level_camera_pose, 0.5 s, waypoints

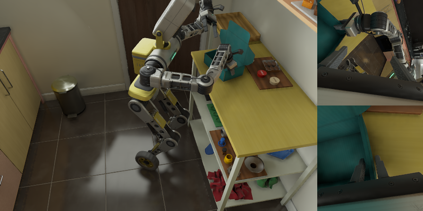R 424 980 1232, 37 91 17, 41 0 -91, 26. L 288 763 1340, 7 56 -83, -62 -63 -48, 110. Base. Camera 1043, -3 72 70, 100 4 0
R606745558537591517541500409026 L572691585507556417438437452110 B500500500

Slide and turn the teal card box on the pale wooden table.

R606745558537591517542500409006
